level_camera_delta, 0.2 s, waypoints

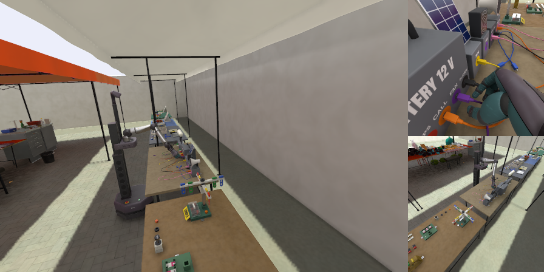R -343 832 2034, 59 78 22, 35 0 -94, 7, tips 14 31 125, 15 63 126, 6 43 74, -10 40 66, -22 39 59. Base. Camera 882, -1 27 96, 100 5 0

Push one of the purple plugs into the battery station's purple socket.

R500500500500500500493t501510500i501490500m500500500r500500500l500500500
